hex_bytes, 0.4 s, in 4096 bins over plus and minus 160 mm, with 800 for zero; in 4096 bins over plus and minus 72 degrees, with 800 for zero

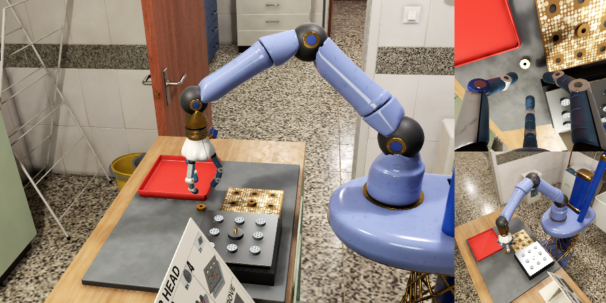R -107 720 1143, 0 100 -1, 55 -1 -83, 49, tips 0 -32 146, 28 16 146, -28 16 147. Base. Camera 841, -2 48 88, 100 5 0

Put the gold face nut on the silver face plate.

81876CAD67FD7FD79BA78800800800800800800800800800800800800
